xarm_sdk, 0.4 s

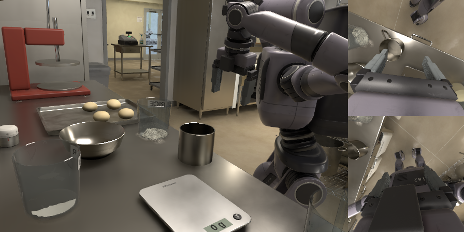R 279 6 1264, 0 0 -100, 0 -100 0, 94. L 257 385 1117, 3 -21 -98, -82 55 -15, 94. Camera 253 1143 1281, 20 -93 -31, -97 -22 5
right.set_servo_cartesian([279.1, 6.0, 1264.3, -179.9, 0.0, 0.0])
right.set_gripper_position(850)
left.set_servo_cartesian([256.6, 385.0, 1116.6, -171.3, -9.1, -125.2])
left.set_gripper_position(850)

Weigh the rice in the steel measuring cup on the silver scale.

right.set_servo_cartesian([279.1, 5.9, 1264.3, -180.0, 0.0, 0.0])
left.set_servo_cartesian([280.1, 381.8, 1053.7, -176.8, -12.9, -109.9])
